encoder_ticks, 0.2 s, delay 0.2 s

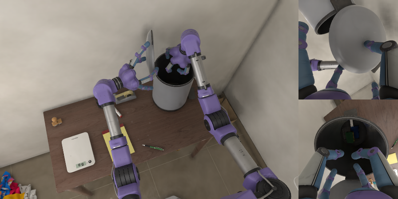R joints 66 9 56 66 -146 -45, 792 -352 364, 19 3 -98, -15 99 0, 52, tips 0 -32 179, 27 0 171, 0 39 180, -73 0 179. L joints 62 -15 47 101 -92 -117, 772 -179 496, 8 -99 -7, 96 9 -26, 85, tips 0 78 179, 140 0 161, 0 -27 182, -140 0 161. Camera 197 173 1434, 40 -24 -89, -48 -88 2
2802,2155,2688,2801,388,1537,52,0,-32,179,27,0,171,0,39,180,-73,0,179,2749,1878,2584,3195,1000,720,85,0,78,179,140,0,161,0,-27,182,-140,0,161

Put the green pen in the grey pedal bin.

2681,2178,2943,2905,360,1547,45,0,-32,179,9,0,160,0,32,179,-74,0,179,2760,1881,2562,3213,991,711,70,0,74,179,140,0,161,0,-21,179,-140,0,160
